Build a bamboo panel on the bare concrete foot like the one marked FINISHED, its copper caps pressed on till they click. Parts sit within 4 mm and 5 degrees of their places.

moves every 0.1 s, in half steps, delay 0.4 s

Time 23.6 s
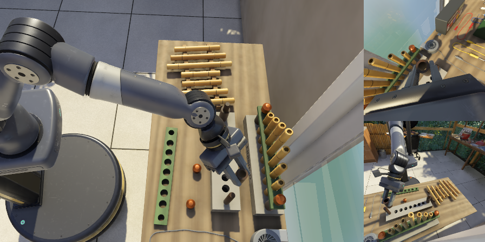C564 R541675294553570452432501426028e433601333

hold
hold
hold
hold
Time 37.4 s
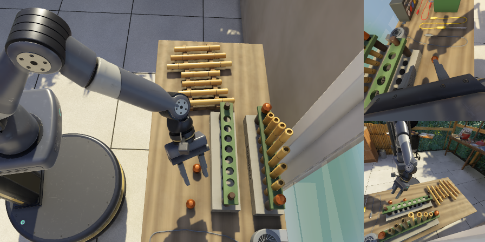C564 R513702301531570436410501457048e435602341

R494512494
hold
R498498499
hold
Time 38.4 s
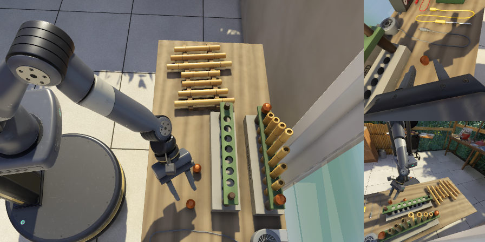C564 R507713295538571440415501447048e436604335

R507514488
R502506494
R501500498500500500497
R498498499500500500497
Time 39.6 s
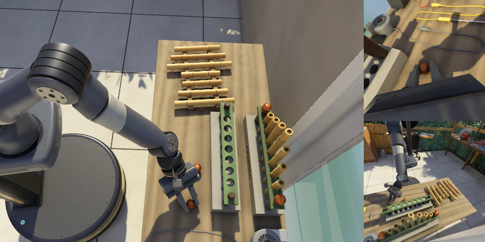C564 R512723287538570440415500447026e443612330

R512426502500498500500
R519418500500494500500
R526414499500492500500
R532410499500492500500
R540410500500492500500
R547412500500490500500
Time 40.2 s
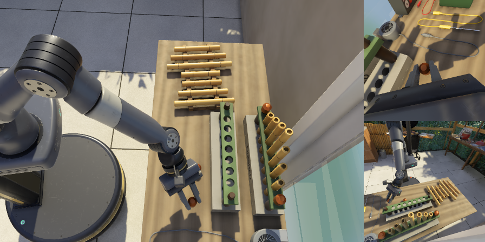C564 R513713287539570440416500446026e438607331

R557422501500486500500
R565438502499484497500
R561472501499484497500
R555502501500486500500
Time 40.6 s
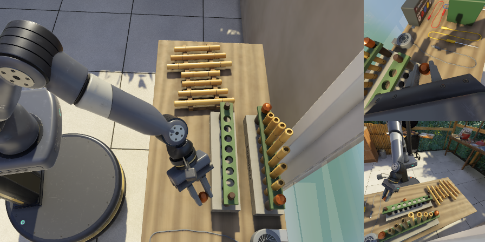C564 R520694287542570442419500441026e431600331

R534518500500490500500
R515520499
hold
R500502500
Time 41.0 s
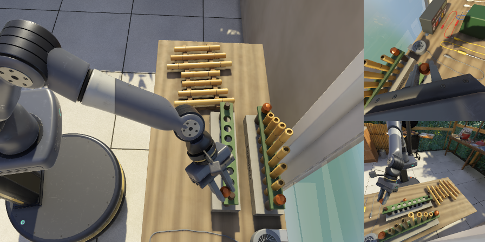C564 R533682287548570447426500433026e432601331

hold
hold
hold
hold
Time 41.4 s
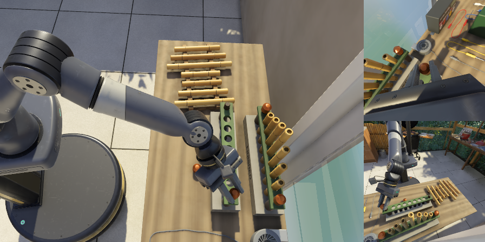C564 R539685287550570449429500430026e436605330

R497506501
R497514501
R497518501
R498516499
R498516499
R498516499
R498516499
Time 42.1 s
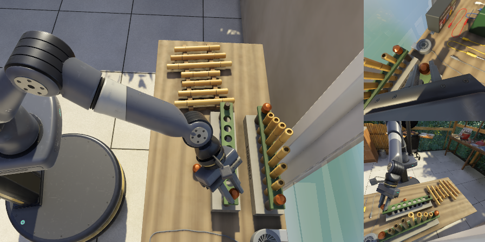C564 R539687287550570449429500430026e437605330

R498520499
R498526499
R498532499
R498532499
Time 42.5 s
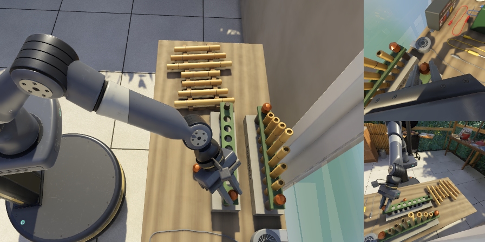C564 R539691287550570449429500430026e438607330

hold
hold
R498518499
R498508499
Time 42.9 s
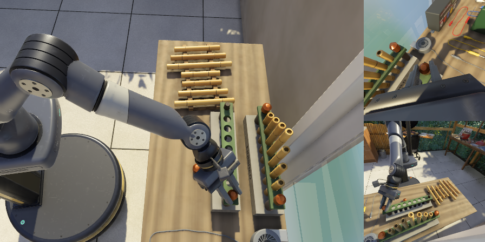C564 R539691287552568448429501430027e438607330

R498500499502498505500
R498494499
hold
hold
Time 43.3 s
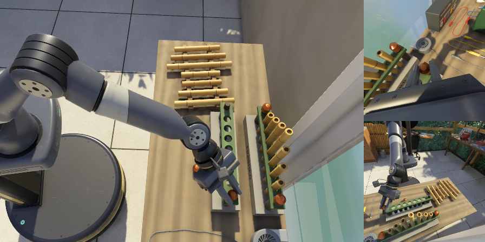C564 R539691287552568448429501430026e438607330

R498494499500500500515
hold
hold
hold
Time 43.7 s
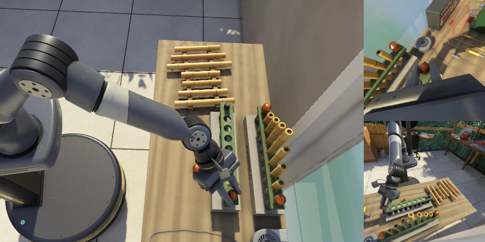C564 R539691287551570450429500429026e438607329

hold
hold
hold
hold
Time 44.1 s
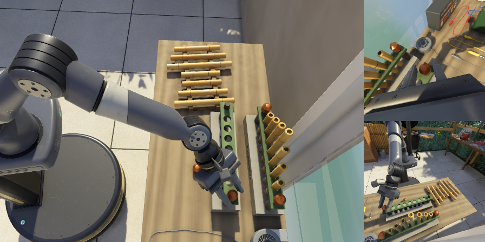C564 R539690287551570450430501429041e438606329

hold
R497498501
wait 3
R478484520
R460474541500498500500
R444484561500494500500
R437510573500492500506
